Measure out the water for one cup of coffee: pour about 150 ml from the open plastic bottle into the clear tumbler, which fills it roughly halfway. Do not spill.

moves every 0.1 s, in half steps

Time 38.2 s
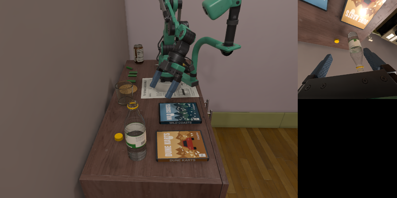C532 R505585394451581468554500416076

R478544459481498529500
R478544459479498529500
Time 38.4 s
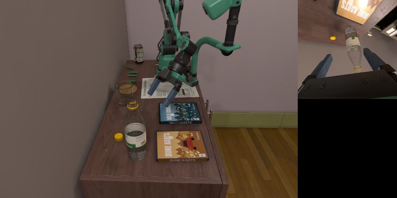C532 R502590390443573462555500416076

R478542459481498529500
R480538463483498527500
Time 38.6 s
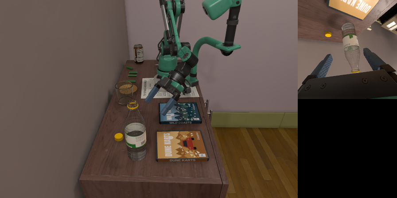C532 R500594385436564457555500417076

R482534467485498525500
R487528475487498519500
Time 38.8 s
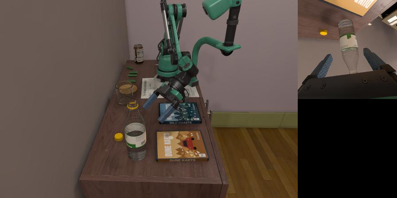C532 R498598382431556454556500417076

R491518482493500512500
R496508492496500506500
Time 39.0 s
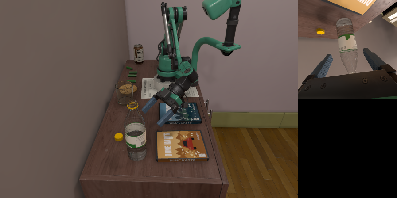C532 R497600380429552452556500417076

R498502496
hold
